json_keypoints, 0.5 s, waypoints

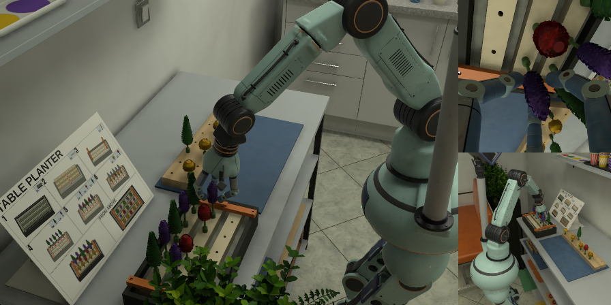R 454 315 148, 22 0 -97, 96 -17 22, 31, tips 0 -24 146, 21 12 147, -21 12 147. Base. Camera 80 1215 981, 28 -76 -59, -94 -34 0
{"arm": {"points": [427.4, 315.1, 265.3, 429.7, 318.8, 142.7, 478.9, 310.4, 154.0], "thumb": [0.0, -23.6, 146.4], "index": [20.5, 11.6, 146.5], "middle": [-20.5, 11.8, 147.0]}, "base": [0.0, 0.0, 0.000]}

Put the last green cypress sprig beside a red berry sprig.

{"arm": {"points": [431.7, 249.2, 328.9, 430.7, 253.9, 204.6, 492.1, 236.6, 220.9], "thumb": [0.0, -31.0, 146.5], "index": [26.0, 15.1, 146.5], "middle": [-26.0, 15.3, 147.0]}, "base": [0.1, 0.0, 0.000]}
